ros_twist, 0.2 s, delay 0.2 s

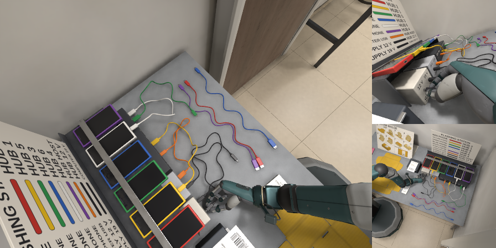R 466 501 36, 3 90 -44, 100 -5 -4, 0, tips 16 37 124, 16 57 125, 7 45 63. Base. Camera 541 501 719, 27 -16 -95, -64 -76 -5

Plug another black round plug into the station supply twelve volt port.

twist: {linear: {x: -0.001, y: 0.017, z: 0.003}, angular: {x: 0.00, y: 0.00, z: 0.00}}
gripper: {position: 0.000}
thumb: {thumb_x: 0.000, thumb_y: 0.000, thumb_z: 0.000}
index: {index_x: 0.000, index_y: 0.000, index_z: 0.000}
middle: {middle_x: 0.000, middle_y: 0.000, middle_z: 0.000}
cmd_vel: {linear: {x: 0.001, y: 0.000}, angular: {z: 0.00}}
